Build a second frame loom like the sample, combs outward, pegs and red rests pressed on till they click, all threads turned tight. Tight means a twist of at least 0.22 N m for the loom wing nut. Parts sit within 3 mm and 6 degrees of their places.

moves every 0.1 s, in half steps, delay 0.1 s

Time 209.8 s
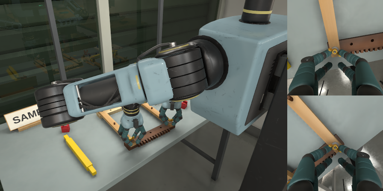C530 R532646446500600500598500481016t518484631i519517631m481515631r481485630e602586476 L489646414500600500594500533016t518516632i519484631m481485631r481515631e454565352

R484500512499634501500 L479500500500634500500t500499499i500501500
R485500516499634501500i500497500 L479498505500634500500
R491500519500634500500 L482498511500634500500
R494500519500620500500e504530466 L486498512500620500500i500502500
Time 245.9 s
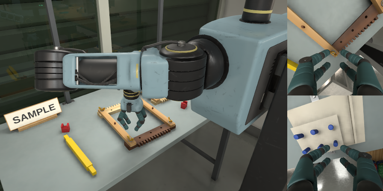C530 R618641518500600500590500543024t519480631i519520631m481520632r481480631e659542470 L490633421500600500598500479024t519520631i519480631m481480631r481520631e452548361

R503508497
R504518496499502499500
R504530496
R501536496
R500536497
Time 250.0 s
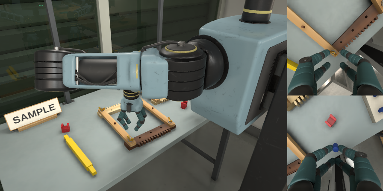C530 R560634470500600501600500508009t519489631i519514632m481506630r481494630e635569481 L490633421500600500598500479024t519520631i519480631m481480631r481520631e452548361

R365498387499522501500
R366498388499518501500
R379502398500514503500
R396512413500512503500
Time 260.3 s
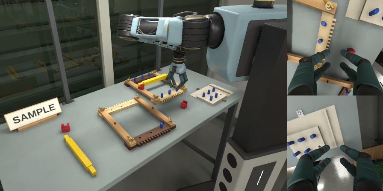C530 R630633532500600500591500541024t519480631i519520631m481520631r481480631e702565506 L546633508500600500581500441024t519520631i519480631m481480631r481520631e487548469

hold
L503500500
L514502499
L530504500
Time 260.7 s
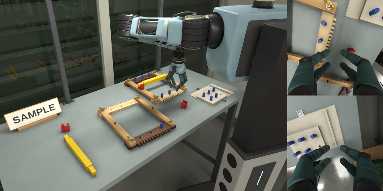C530 R630633532500600500591500541024t519480631i519520631m481520631r481480631e702565506 L546633508500600500581500441024t519520631i519480631m481480631r481520631e487548469

L562508503
L595514506500498500500
L625518509
L641522509
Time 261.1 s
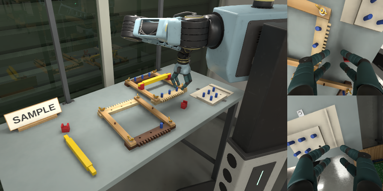C530 R630633532500600500591500541024t519480631i519520631m481520631r481480631e702565506 L557635509500600500581500442024t519520631i519480631m481480631r481520631e496552478

L639520508503498500500
L626520507503498500500
L596522504
L565522503
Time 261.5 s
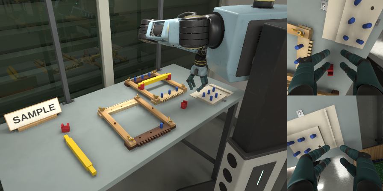C530 R631633532500600500591500541024t519480631i519520631m481520631r481480631e702565506 L580638511499600500582501442024t519520631i519480631m481480631r481520631e514558489

L534516501
hold
L503502497
hold
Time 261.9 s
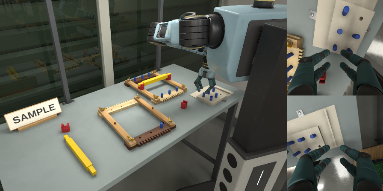C530 R630633532500600500591500541024t519480631i519520631m481520631r481480631e702565506 L587641511499600500582501443024t519520631i519480631m481480631r481520631e518560490

hold
L499506499
L497514497
L497524497
L497528497
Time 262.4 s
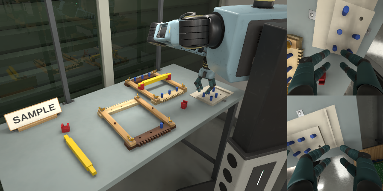C530 R630633532500600500591500541024t519480631i519520631m481520631r481480631e702565506 L587642511500600500582501443024t519520631i519480631m481480631r481520631e518560490

L499532499
L499532499
L499528499
L500524497
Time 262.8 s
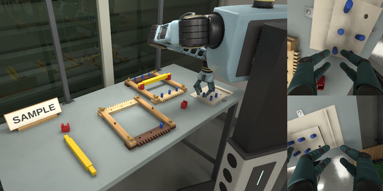C530 R630633532500600500591500541024t519480631i519520631m481520631r481480631e702565506 L586647511500600500582501443024t519520631i519480631m481480631r481520631e519563490

hold
hold
hold
Lt500495500i500505500m500505500r500495500
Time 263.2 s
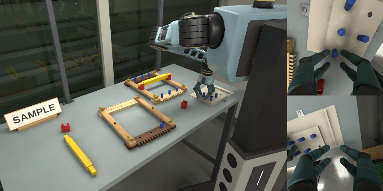C530 R630633532500600500591500541024t519480631i519520631m481520631r481480631e702565506 L587650511500600500582501443024t519520631i519480631m481480631r481520631e520565489

hold
Lt500494500i500505500m500505500r500495500
Lt500494500i500505500m500505500r500495500
Lt500495500i500505500m500505500r500495500
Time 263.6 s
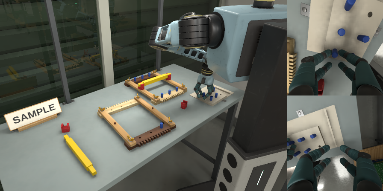C530 R630633532500600500591500541024t519480631i519520631m481520631r481480631e702565506 L587650511500600500582501443014t519515631i519485631m481485631r481515631e520565489

Li500503500m500505500r500495500
Lt500500499i500500499m500505500r500495500
Lm500505500r500495500
Lm500505500r500495500
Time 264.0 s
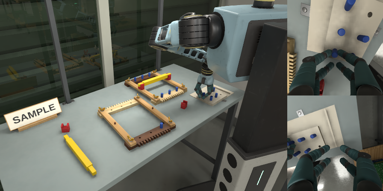C530 R630633532500600500591500541024t519480631i519520631m481520631r481480631e702565506 L587650511500600501582501443012t519513631i519485632m481491631r481510631e520564489

Li500501500m500503500r500497500
Lt500496499i500506498m500504498r500496498
Lt500494498i500510497m500507496r500493496
hold
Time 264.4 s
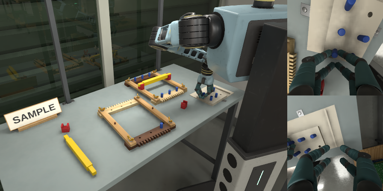C530 R630633532500600500591500541024t519480631i519520631m481520631r481480631e702565506 L587650511500600500582501443011t519512631i519486631m481494631r481507631e520565489

hold
L499482499
L497462497
L496432496500498500500
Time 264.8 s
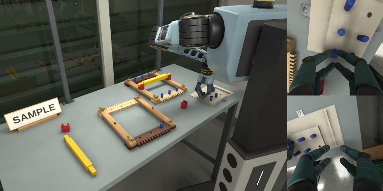C530 R630633532500600500591500541024t519480631i519520631m481520631r481480631e702565506 L587649512500600501582501443010t519512631i519487631m481494630r481506630e520564489

L490416493500496500500
L464422489500486500500
L433444482500474500500
L391470471500454500500
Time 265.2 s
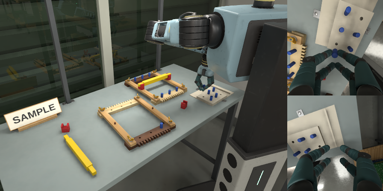C530 R631633532499600500591501541024t519480631i519520631m481520631r481480631e702565506 L584636511500600501584501446009t519512631i519487631m481494630r481506630e515558489

L358488462499438499500e382476427
L337498456499424499500
L330500455497416500500
L328502454499412501500
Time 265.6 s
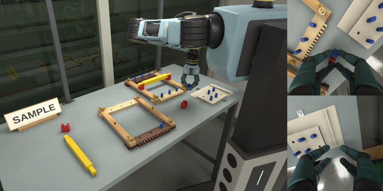C530 R630633532499600500591500541024t519480631i519520631m481520631r481480631e702565506 L560634505501600501598499479009t519512631i519487631m481494630r481506630e496554478

L328500454499410501500
L328500454499410501500
L328500454499410501500
L328502454499412501500
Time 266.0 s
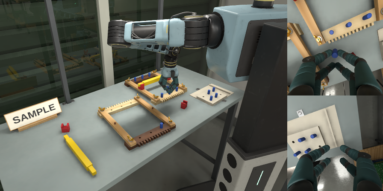C530 R630633532499600500591500541024t519480631i519520631m481520631r481480631e702565506 L531634497501600501595499531009t519512631i519487631m481494630r481506630e479551454

L328502454499412501500
L327502452499410501500
L327500452499410501500
L327500452499412501500
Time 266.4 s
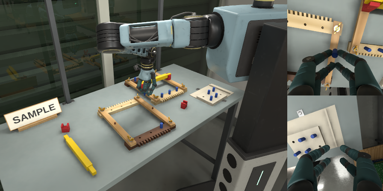C530 R630633532500600500591500541024t519480631i519520631m481520631r481480631e702565506 L503634490501600501567499574009t519512631i519487631m481494630r481506630e473548428

L330500455499416501500
L344506457499428501500
L365514463500442503500
L405536473500460503500
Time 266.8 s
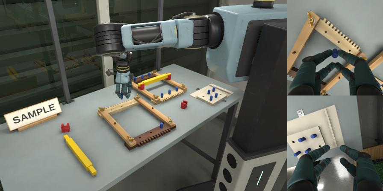C530 R630633532500600500591500541024t519480631i519520631m481520631r481480631e702565506 L475635482501600500527499596009t519512631i519487631m481494630r481506630e475545414

L441556484500476503500
L473562491
L490552496
L499530499501498501500
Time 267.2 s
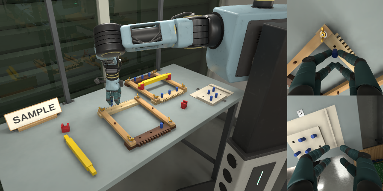C530 R630633532500600500591500541024t519480631i519520631m481520631r481480631e702565506 L465643480500600500513500599009t519512631i519487631m481494630r481506630e474546416

L503514497
hold
hold
L501498499
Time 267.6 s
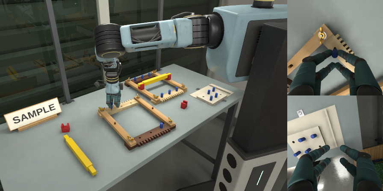C530 R630633532500600500591500541024t519480631i519520631m481520631r481480631e702565506 L465646480500600501512499599009t519512631i519487631m481494630r481506630e474547417

hold
hold
hold
L503496500
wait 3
L501502499497500500500
L501504499496500502500
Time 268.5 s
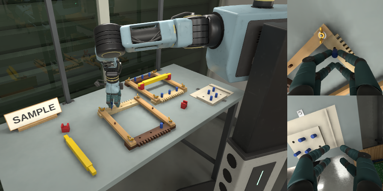C530 R630633532500600500591500541024t519480631i519520631m481520631r481480631e702565506 L465646480500600501512499599009t519512631i519487631m481494630r481506630e474547417

L500508497
L500508497
L501510499
L501510499
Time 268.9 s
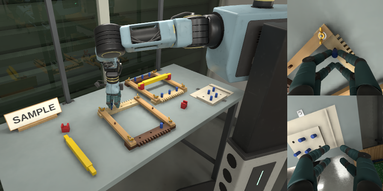C530 R630633532500600500591500541024t519480631i519520631m481520631r481480631e702565506 L464647480499600499512501599009t519512631i519487631m481494630r481506630e474548419

hold
hold
hold
L501504499t500493498i500511496m500509496r500491496
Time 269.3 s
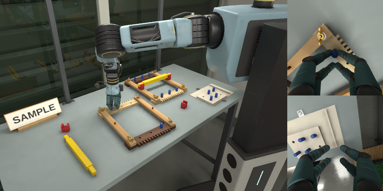C530 R630633532500600500591500541024t519480631i519520631m481520631r481480631e702565506 L464648480499600499512501599009t519512631i519487631m481494630r481506630e474548419

L501508499t500487494i500521490m500518490r500482490
L501512499t500480490i500530483m500527482r500473482
L501516499i500530482r500473482
L501516499
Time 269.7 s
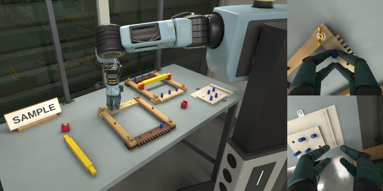C530 R630633532500600500591500541024t519480631i519520631m481520631r481480631e702565506 L464650480499600499512501599007t519511630i519487631m481495630r481505630e474548420

L501516499
L501514499
hold
L503504497
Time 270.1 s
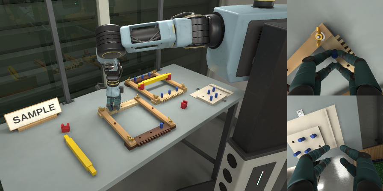C530 R630633532500600500591500541024t519480631i519520631m481520631r481480631e701565506 L464651480499600499512501599007t519511630i519488630m481495630r481505630e474549421

L503500497
L501498499
L501494499
hold
L503494497
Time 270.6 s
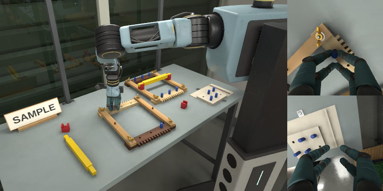C530 R630633532500600500591500541024t519480631i519520631m481520631r481480631e701565506 L464651480499600499512501599007t519511630i519488630m481495630r481505630e474549420

hold
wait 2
L503498500
L501502499t500485493i500523488m500520487r500479487
Lt500495498i500508497m500507497r500493497
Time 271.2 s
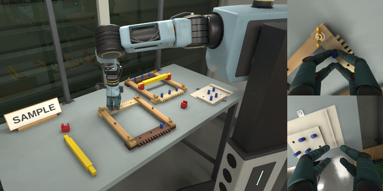C530 R630633532500600500591500541024t519480631i519520631m481520631r481480631e702565506 L464651480500600499512501599007t519511630i519488630m481495630r481505630e474549420

L501500499t500501500i500499500m500499500r500501500
Lt500503500i500497500m500497500r500503500
Lt500505500i500495500m500495500r500505500
Lt500508500i500493500m500489500r500510500
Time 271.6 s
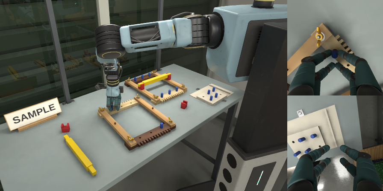C530 R630633532500600500591500541024t519480631i519520631m481520631r481480631e702565506 L464651480499600499512501599013t519514630i519485631m481493630r481508630e474549420

Lt500506501r500510501
Lt500503501i500498501m500492501r500508501
L503496500
L501480499i500501500m500497501
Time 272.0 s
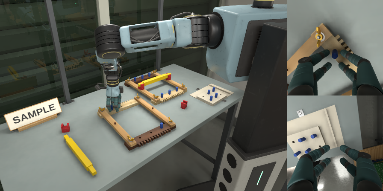C530 R630633532500600500591500541024t519480631i519520631m481520631r481480631e702565506 L464651480499600499512501599024t519520631i519480631m481482631r481518631e474549420

L504462498r500502500
L511440500500502500500
L528430502500504500500
L563442509500510500500
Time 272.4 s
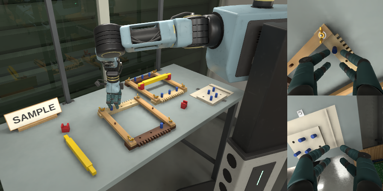C530 R630633532500600500591500541024t519480631i519520631m481520631r481480631e702565506 L465644480499600499512501599023t519520631i519480631m481481631r481520631e474547418

L601464514500518500500
L637486519499526499500
L659496521499534499500
L669498522500542497500
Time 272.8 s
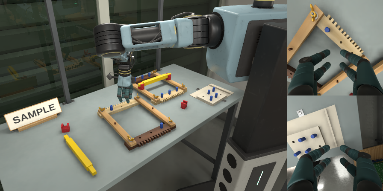C530 R630633532500600500591500541024t519480631i519520631m481520631r481480631e701565506 L482638483499600499523501597023t519520631i519480631m481481631r481520631e474546416

L674498524500550497500e496522581
L674500524500554497500
L674500524500556497500
L674500524500558497500
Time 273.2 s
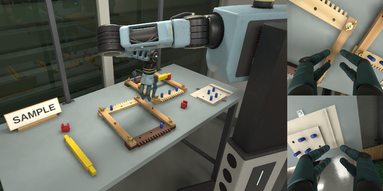C530 R630633532500600500591500541024t519480631i519520631m481520631r481480631e702565506 L515638488499600499553501584023t519520631i519480631m481481631r481520631e474551433

L675500522500558497500
L677498523501558499500e558540650
L675498522501558499500e576538651
L674498524501558499500e596536647
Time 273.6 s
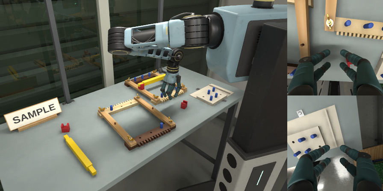C530 R630633532500600500591500541024t519480631i519520631m481520631r481480631e702565506 L541638492499600499576501565023t519520631i519480631m481481631r481520631e479557451

L674500524500556497500e612536635
L674500524500552497500
L672498525500546497500
L665500521500540497500
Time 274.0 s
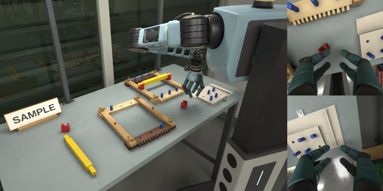C530 R630633532500600500591500541024t519480631i519520631m481520631r481480631e702565506 L570639497499600499593501537023t519520631i519480631m481481631r481520631e497563476

L652502520501532499500
L620510515503522497500
L583516511503514497500
L543516507
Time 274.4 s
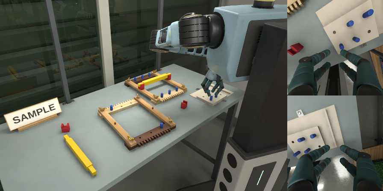C530 R631633532500600500591500541024t519480631i519520631m481520631r481480631e702565506 L595639500499600499598501520023t519520631i519480631m481481631r481520631e520567488

hold
L503502500
hold
hold
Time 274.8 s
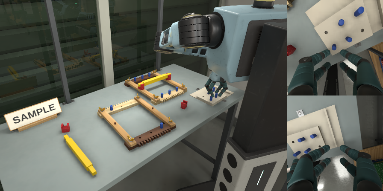C530 R630633532500600500591500541024t519480631i519520631m481520631r481480631e702565506 L599641501500600500598500518023t519520631i519480631m481481631r481520631e525569489

hold
hold
L496500499
L494502497
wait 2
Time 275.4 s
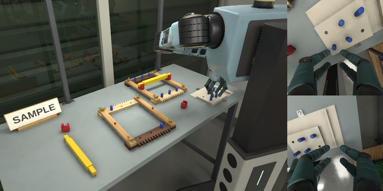C530 R630633532500600500591500541024t519480631i519520631m481520631r481480631e702565506 L598641501500600500598500518023t519520631i519480631m481481631r481520631e525569489

hold
L498506496
L497518497
L497534497
L497546497
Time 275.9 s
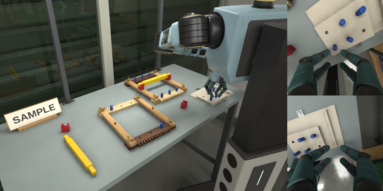C530 R630633532500600500591500541024t519480631i519520631m481520631r481480631e702565506 L598642501500600500598500518023t519520631i519480631m481481631r481520631e525569489

L499544499
L499534499
L499518499
L497508497
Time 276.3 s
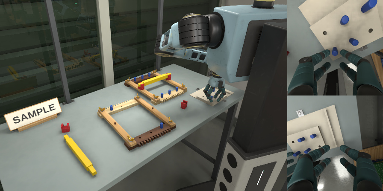C530 R630633532500600500591500541024t519480631i519520631m481520631r481480631e702565506 L598650501500600500598500518023t519520631i519480631m481481631r481520631e526573488

hold
Lt500495500i500505500m500505500r500495500
hold
Lt500495500m500506500r500495500
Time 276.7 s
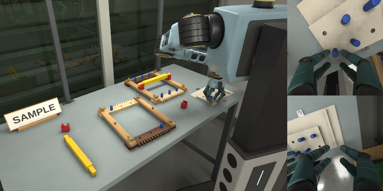C530 R630633532500600500591500541024t519480631i519520631m481520631r481480631e702565506 L598651501500600500598500518022t519519631i519481631m481481631r481519631e526573488

Lt500495500i500505500m500506500r500495500
Lt500495500i500505500m500505500r500495500
Lt500497500i500502500m500506500r500495500
Lt500500499i500499500m500506500r500495500
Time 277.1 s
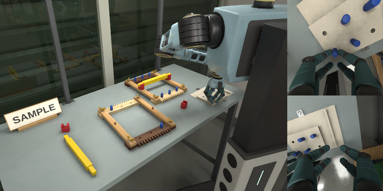C530 R630633532500600500591500541024t519480631i519520631m481520631r481480631e702565506 L598651501500600500598500518011t519513632i519486631m481488631r481513631e526573488

Lt500500499m500506500r500495500
Lr500495500
Lt500499500i500503499m500501499r500499500
Lt500496499i500508498m500506497r500495498
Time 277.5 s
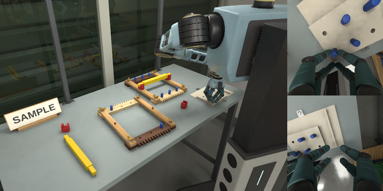C530 R630633532500600500591500541024t519480631i519520631m481520631r481480631e702565506 L598651501500600500598500518013t519513631i519485632m481494632r481508631e526573488

Lt500494498i500510497m500508496r500493496
hold
Lt500494498m500508497r500493497
Lr500493497
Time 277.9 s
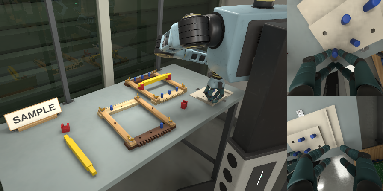C530 R630633532500600500591500541024t519480631i519520631m481520631r481480631e702565506 L598651501500600500598500518009t519512631i519487631m481495631r481507631e526573488

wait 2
R488502495 L500482497
R476508491 L499462499
R453516487500498500500 L494434497500496500500
R430524482 L488418495500486500500
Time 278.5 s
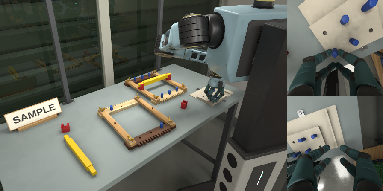C530 R629633531500600500591500540024t519480631i519520631m481520631r481480631e700566507 L598648501500600500598500518009t519512631i519487631m481495631r481507631e526572488

R416530480500498500500 L471420487500458500500
R411530478 L452432481500428500500
R428526481500498500500 L432446473499400501500
R448520485 L422456469499390501500
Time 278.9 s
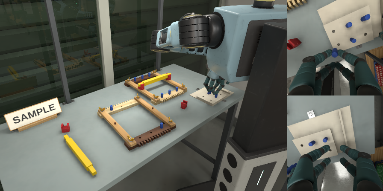C530 R615639528500600500591500542024t519480631i519520631m481520631r481480631e687574513 L593634499500600500590499543009t519512631i519486631m481495631r481507631e516567487

R473512491 L432468473499404501500
L451478480500428500500
L474488487499458501500
L490494493499480501500
